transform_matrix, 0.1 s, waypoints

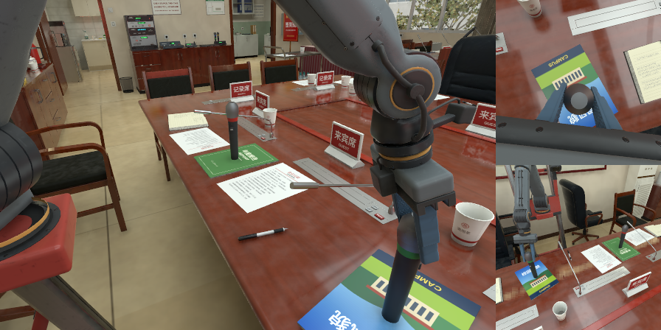R 629 -254 189, 32 -13 -94, -40 -92 -1, 47. Camera 236 -460 516, 37 81 -45, 90 -43 -3
matrix: 0.861 -0.398 0.315 0.629 -0.377 -0.917 -0.130 -0.254 0.341 -0.007 -0.940 0.189; gripper: 0.047

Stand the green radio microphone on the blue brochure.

matrix: 0.862 -0.399 0.314 0.629 -0.378 -0.917 -0.129 -0.254 0.339 -0.008 -0.941 0.189; gripper: 0.087
